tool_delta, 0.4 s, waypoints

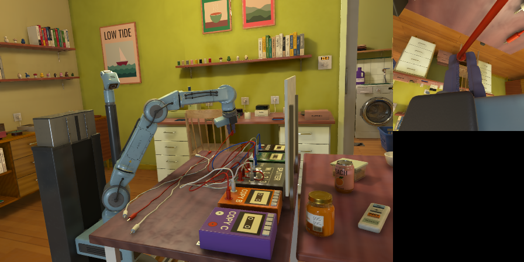R 157 270 1373, 15 93 33, -95 23 -22, 11. Base. Camera 392, -1 19 98, 100 7 0

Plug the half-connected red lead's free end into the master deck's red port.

R535451493493539465489
